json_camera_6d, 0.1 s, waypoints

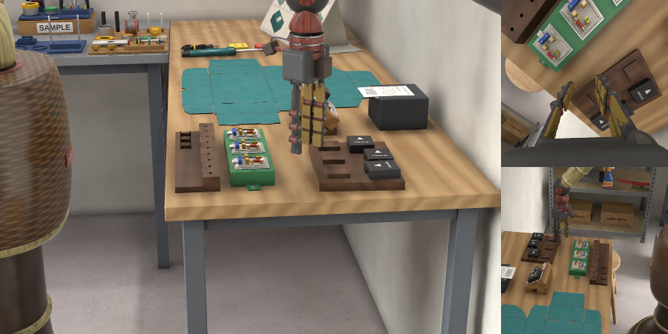R 103 -54 1590, 1 93 36, 57 -30 77, 46. Base. Camera 603, -1 -93 -36
{"arm": {"position": [0.103, -0.054, 1.590], "rotation": [-0.824, -0.201, 0.530, 0.567, -0.302, 0.767], "gripper": 0.046}, "base": [0.000, 0.000, 0.000]}

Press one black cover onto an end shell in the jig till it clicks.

{"arm": {"position": [0.171, -0.056, 1.603], "rotation": [-0.507, -0.307, 0.805, 0.862, -0.193, 0.469], "gripper": 0.058}, "base": [0.000, 0.000, 0.000]}
